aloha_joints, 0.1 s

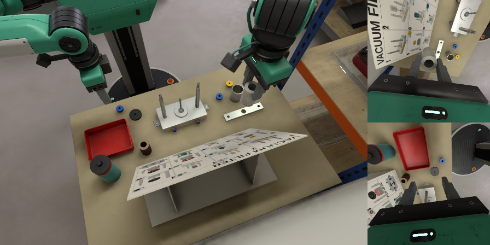R joints 111 36 -98 121 -74 85 -7, 453 -103 216, 0 -1 -100, -100 0 0, 60. L joints 121 38 -111 86 -67 91 135, 640 245 297, 1 0 -100, -100 -3 -1, 35. Torso joints 594. Base. Camera 888 -3 745, -44 13 -89, 34 94 -3
[2.113, 0.671, -1.944, 1.503, -1.165, 1.580, 2.354, 0.32, 1.940, 0.621, -1.716, 2.111, -1.286, 1.486, -0.119, 0.55, 0.594, 0.000, 0.000, 0.000]

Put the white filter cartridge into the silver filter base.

[2.107, 0.671, -1.922, 1.631, -1.165, 1.538, 2.392, 0.01, 1.940, 0.621, -1.716, 2.111, -1.286, 1.486, -0.118, 0.55, 0.594, 0.000, 0.000, 0.000]
